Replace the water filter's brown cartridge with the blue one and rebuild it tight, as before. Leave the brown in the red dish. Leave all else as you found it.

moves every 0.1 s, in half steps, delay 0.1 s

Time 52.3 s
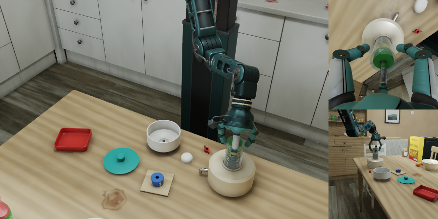C539 R555709461500600500525500597072t500455652i538522652m462522653e537661539

hold
hold
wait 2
Rt500503500i498499500m503499500
Rt500505500i496498500m504497500
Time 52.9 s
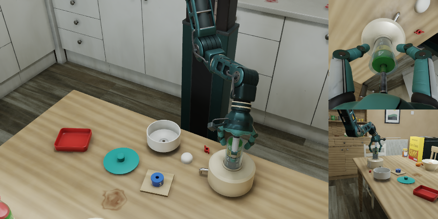C539 R555711461500600500525500597072t500455652i538522652m462522653e537661540

Rt500505500
Rt500505500i496498500m505497500
Rt500505500i496498500m505497500
Rt500505500i496498500m505497500
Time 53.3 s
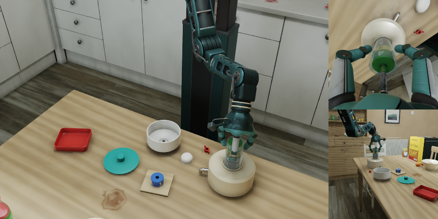C539 R555711461500600500525500597060t500462653i534520652m467519653e537661540

Rt500505500i496498500m505497500
Rt500501500i496498500m501500500
Rt500502499i498499499m503499499
Rt500505498i494497498m507496497
Rt500509497i490494497m512493496
Rt500510498i489494497m512493496
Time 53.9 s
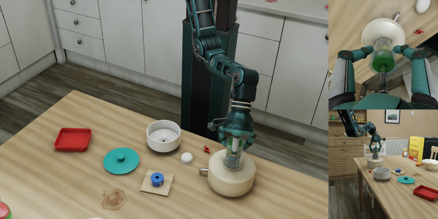C539 R555711461500600500525500597054t500465652i531518652m470517653e537661540

R500496500
R500482500t500509498
R500462500
R500442500
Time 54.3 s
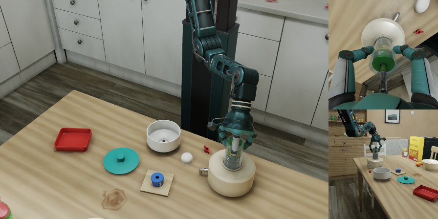C539 R555710461500600500525500597052t500465653i530518652m471517652e537661539

R500426500
R500418500
R500418500
R500418500
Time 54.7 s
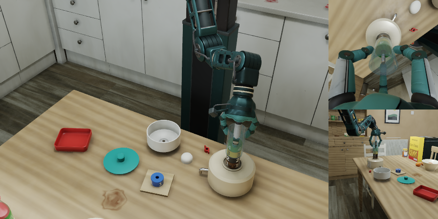C539 R555695461500600500525500597052t500465653i530518652m471517652e538659537

R500418500
R500422500
R496430499
R481448494500504500500
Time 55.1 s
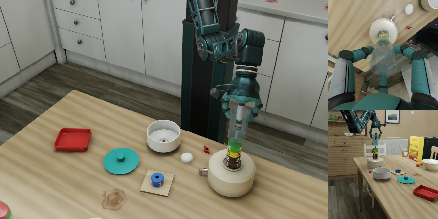C539 R555678461500600500525500597052t500465653i530518652m471517652e540655531

R464470487502506500500
R447498479502508500500
R436528475500508500500
R435560477500510500500
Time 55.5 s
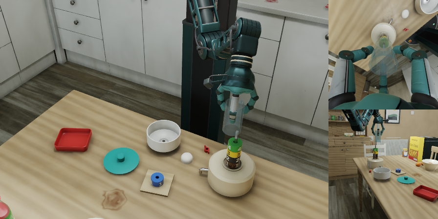C539 R548671458500600500529500596052t500465653i530518652m471517652e538651526

R441582480500510500500
R447596481500510500500
R453600482498512500500
R454600483498512502500
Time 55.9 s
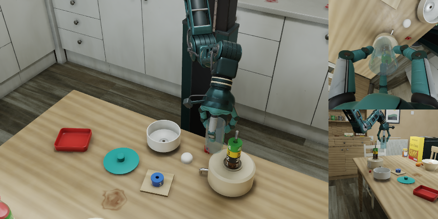C539 R535687453500600501536499593052t500465653i530518652m471517652e531655529

R453600482498510502500
R453598482498510500500
R454598483498510500500
R458596484498510502500
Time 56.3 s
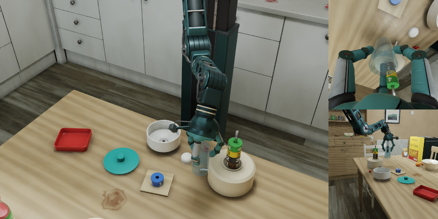C539 R525709450500600501543499590052t500465653i530518652m471517652e526657531

R462590484498510502500
R476570489
R487546493498504500500
R496530497
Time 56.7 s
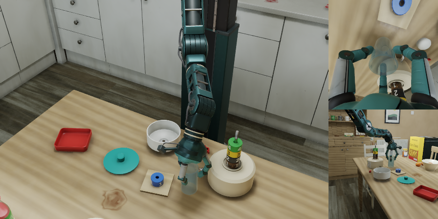C539 R517728447500600501549499587052t500465653i530518652m471517652e523653526

R500520500
R500510500
hold
hold
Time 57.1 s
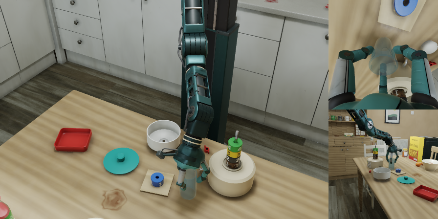C539 R516733446500600500550500587052t500466653i530518652m471517652e523650523

R500500500t500507498i492495498m508495498
R500498500t500502499i497498499m503498499
Rt500499500i501500500m499500500
R500496500t500499500i501501500m499501500
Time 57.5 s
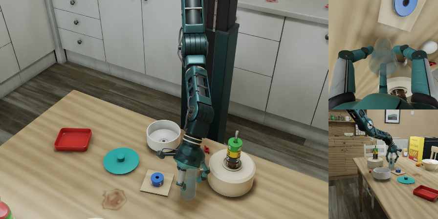C539 R516732446500600500550500587054t500465653i531518652m470517652e523651523

R500482500t500498500i502501500m499501500
R500466500t500498500i502501500m498501500
R500448500t500495500i505503500m495503500
R502438502t500493500i506504500m493504500
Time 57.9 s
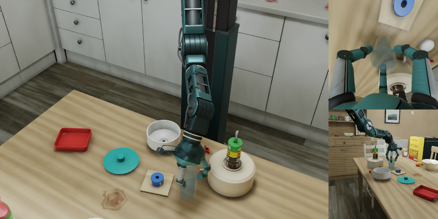C539 R516727446500600500550500587059t500462653i533519652m468519652e523652525

R511432506496500497500i504502500
R524432515493500495500i502501500
R537424522489500494500
R546416525487500493500
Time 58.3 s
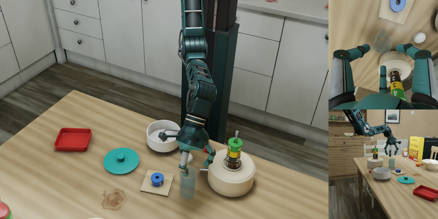C539 R520713448503600496550503587071t500456653i538522652m462522652e524657531

R552412527485500491500
R555416529485500491500
R563426533485500491500
R570438536485500491500
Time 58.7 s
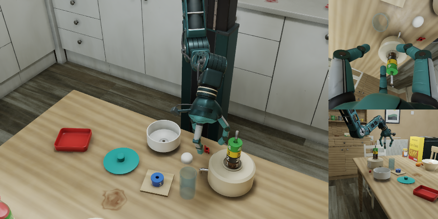C539 R532694454509598484550510586071t500456653i538522652m462522652e527662539

R578452540485498491500
R579468542487498491500
R565486533491500492500
R544496523495500495500
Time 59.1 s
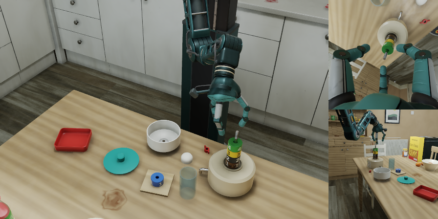C539 R548685463515595474550516585071t500456653i538522652m462522652e531666546

R522500511496500497500
hold
hold
hold
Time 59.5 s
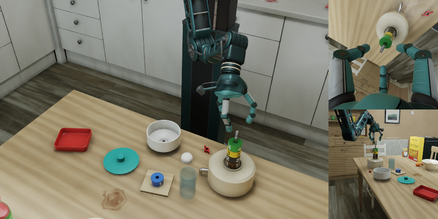C539 R552685465516594472551517584071t500456653i538522652m462522652e533667550

Rt500502500i496498500m501499500
Ri498499501
Ri498499501
Ri498499501
hold
Ri498499501
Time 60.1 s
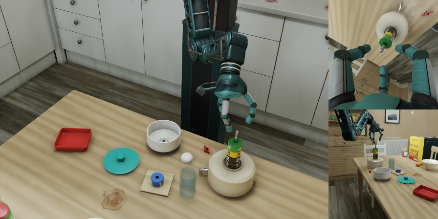C539 R552685465516595472551516585067t500457653i535520653m463522652e533667549

Ri498499501
Ri498499501
Ri497498501
Ri497498500
Ri496498500
Ri496498500
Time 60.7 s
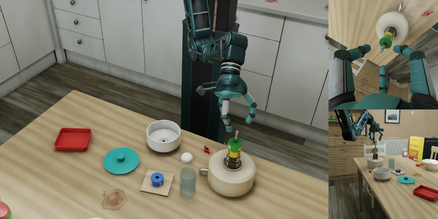C539 R552685465516595472551517585064t500457653i531518655m463522652e533667549

R500504500i496498500
R500524500i496498500
R500548502i496497499
R500572502i495497499
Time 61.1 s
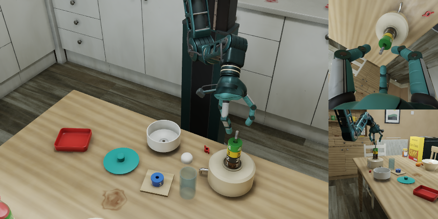C539 R552688465516595472551516585061t500458653i526515655m463522652e533667550

R500590500i496497499
R500598500i496498500
R500596500i496498499
R500580500i496498499
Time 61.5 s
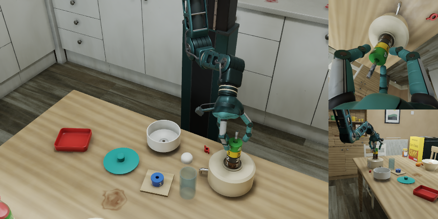C539 R552708465516595472551516585057t500458653i521512654m463522652e531670556

R500558502i496497499
R500530502i496498499
R500510500
hold
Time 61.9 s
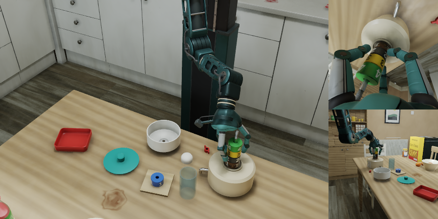C539 R552718465516595472551516585053t500458653i517510653m463522652e530670558

hold
R500498500
hold
hold
R500498500
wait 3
Rt500506500m505497500
Rt500512500m510494500
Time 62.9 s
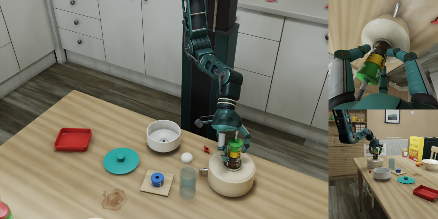C539 R552718465516595472551516585053t500458653i516509652m463522652e530670558

Rt500512500m510494500
Rt500513500m511494500
Rt500501499i499499499m502499499
Rt500504498i495497498m506497498
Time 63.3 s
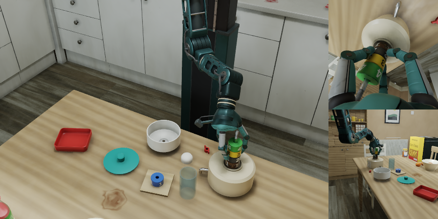C539 R552718465516594472551517584040t500468653i516509652m470517653e530670558

Rt500506497i492495496m510494496
Rm509495497
Rt500508498i495497498m510495497
hold
Ri496498499
Rt500506498i498499499m508495497
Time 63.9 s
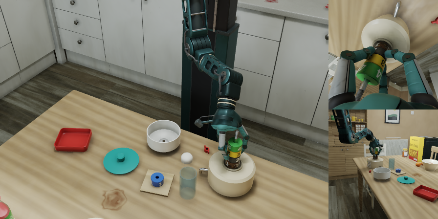C539 R552718465516595472551517585035t500468653i511506651m471517653e530670558

Rt500505498i499499499m506496498
R500490500m507496498
R500470500
R500446500t500506498i498499499
R500426500t500507498i497498499m508495497
R500414500t500508498i496498498m509494497
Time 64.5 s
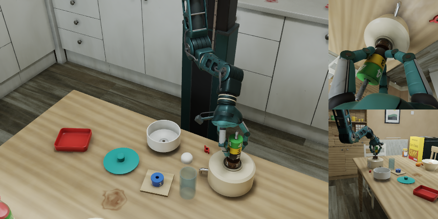C539 R552712465516595472551517585036t500468652i512507650m471517653e530670558

R500410500m509494497
R500414500m509494497
R500416500m509494497
R498432510
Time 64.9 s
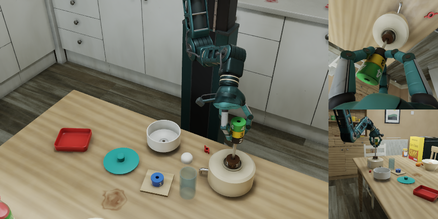C539 R552694465516594472551517584035t500469653i511506650m471517652e532669553

R497452524
R494484540500498500500
R491516553
R492546562
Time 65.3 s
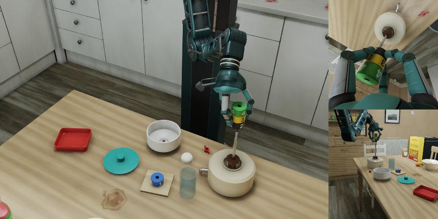C539 R552683469516594472550517585035t500469653i511506650m471517652e532668553

R492570562500498500500
R492586560
R491592557500496500500m509493497
R492596551m509493497
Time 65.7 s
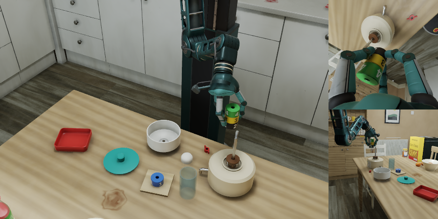C539 R550697483517595472549517585035t500469653i511506650m471517652e526673569

R493598546500498498500m509493497
R494600540500498498500m509493497
R496604532500498500500m508493497
R498602520500498500500m508493497
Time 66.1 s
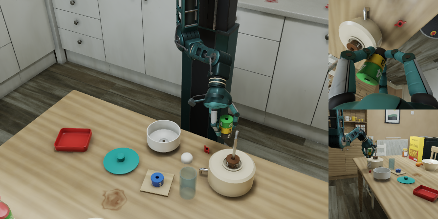C539 R548719493518595473548516587035t500469653i511506650m471517652e521674584

R498598512500498500500m509493497
R499582506500498500500i497499499m509493497
R500556502i497499499m508493497
R500534500i497499499m508493497
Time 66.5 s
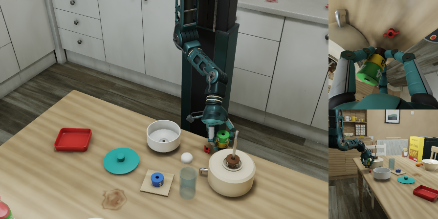C539 R548740496518595473546516587035t500469653i511507650m471517652e520674586

R500524500i496499499m508493497
R500514500m508493497
Rm508493497
Rm508493497
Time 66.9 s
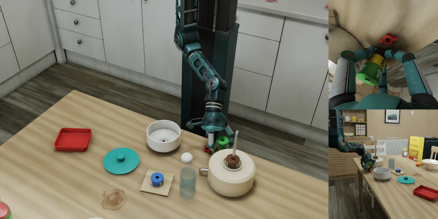C539 R548746496518595473546516587035t500469653i511506651m471517652e520674584

Rm508493497
Rm508493497
Rt500496500i502501500m497502500
hold
Rt500496500m497502500
R500502500t500495500i502501500m497502500
Rt500495500i503502501m497502500
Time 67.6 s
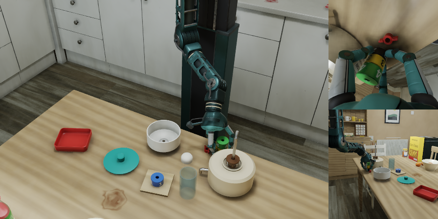C539 R548746496518595473546516587041t500465653i513507651m468518653e520674584

Rt500495500m497502500
Rt500496500m497502500
hold
Ri500500501
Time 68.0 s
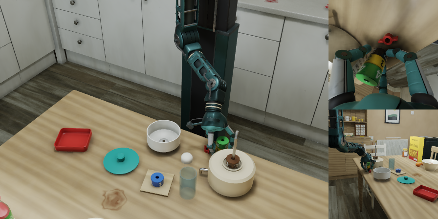C539 R548746496518595473546516587051t500458653i515509652m464521653e520674584

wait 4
R498502500
hold
hold
Ri502501500
hold
R500498500i503502501
R500482500
R500464500i501501501
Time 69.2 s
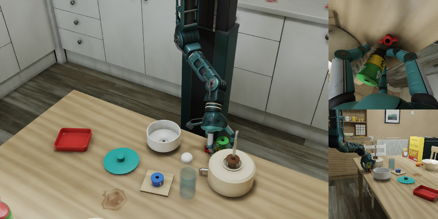C539 R548746496518595473546516587053t500457653i516510652m463521653e520674584

R502442500i499499500
R500428500
R500426500
R500430498
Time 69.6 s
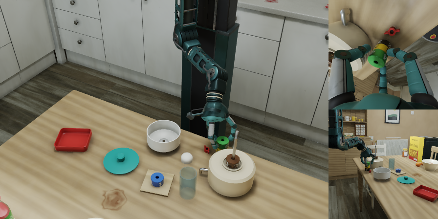C539 R548733496518595473546516587052t500457653i516509653m463521653e519674587

R503438486
R503442474500502500500
R506436458
R509428447500502500500
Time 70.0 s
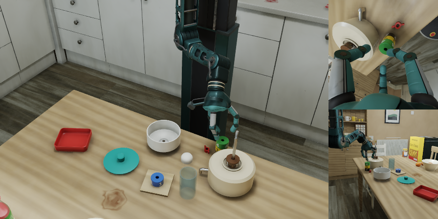C539 R548719492518595473547516587052t500457653i516509653m463521653e520674585

R508424440500504500500
R508424440
R508426440500502500500
R508426440500504500500
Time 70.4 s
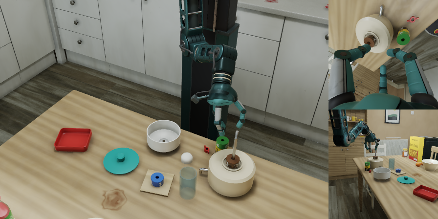C539 R550703480517594472548516586052t500457653i516509653m463521653e526673571

R508430440
R509436445500502500500
R506450458
R503464474500502500500
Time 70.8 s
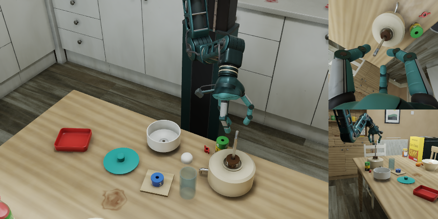C539 R552688467517594472550516585052t500457653i516509653m463521653e531669554

R500482488
hold
R500500500
hold
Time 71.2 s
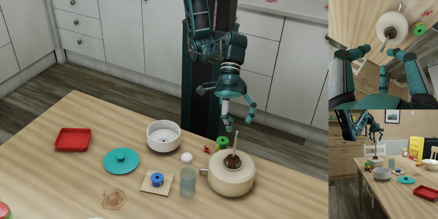C539 R552685465517595472551516585052t500457653i516509653m463521653e533667549

hold
R500520500
R500544500
R500566502
R500580502
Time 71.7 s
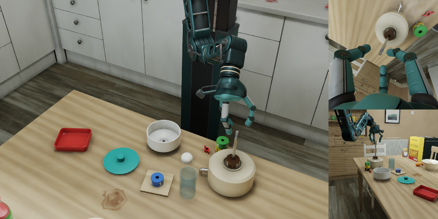C539 R552689465517595472551516585052t500457653i516509653m463521653e532668551

R500588500
R500590500
R500588500
R500584502
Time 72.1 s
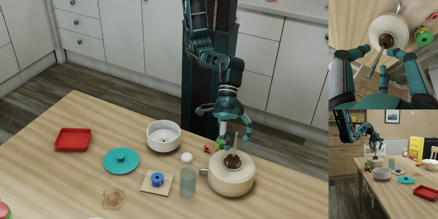C539 R552708465517595472551516585052t500457653i516509653m463521653e530670557

R500570502
R500550500
R500526500
hold
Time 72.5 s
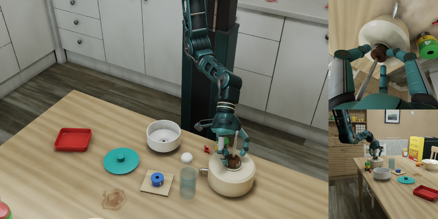C539 R552723465517595472551516585052t500457653i516509653m463521653e530670558

hold
hold
Rt500506500i503502500m505497500
Rt500512500m510494500
Rt500512500m511494500
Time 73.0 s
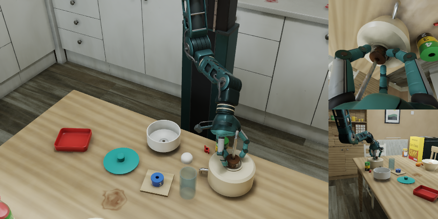C539 R552724465517594472551516585048t500461653i515509652m466520653e530670558

Rt500513500m511494500
Rt500502499i499499500m502499499
Rt500504498i494497498m507496497
Rt500506497i492495497m510494496
